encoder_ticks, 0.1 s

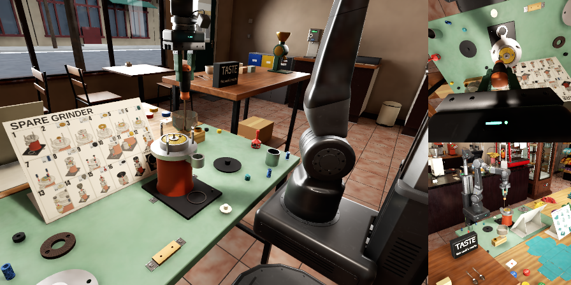R joints -27 13 79 0 88 -148, 453 124 392, 0 0 -100, 10 100 -1, 31. Torso joints 407. Base. Camera -53 606 515, 56 -71 -43, -77 -64 5
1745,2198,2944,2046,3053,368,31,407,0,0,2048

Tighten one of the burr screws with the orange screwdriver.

1754,2227,2924,2046,3042,302,22,407,0,0,2048
